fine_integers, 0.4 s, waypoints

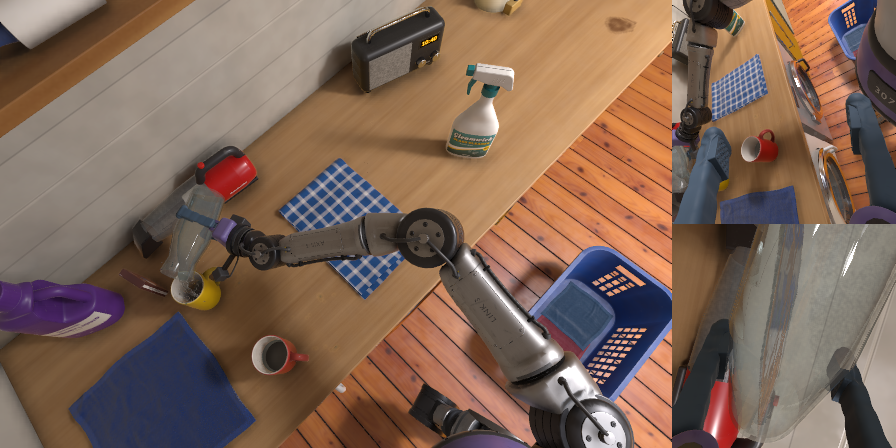R 815 -271 147, 98 8 -20, 21 -4 98, 82. L 317 50 378, -10 -79 -60, -89 35 -31, 100. Camera 329 -192 897, 25 -27 -93, -87 -48 -10
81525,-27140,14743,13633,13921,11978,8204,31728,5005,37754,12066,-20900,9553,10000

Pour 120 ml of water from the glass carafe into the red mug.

81485,-27107,15054,13494,13942,11891,6000,31650,5027,37780,12062,-20905,9561,10000
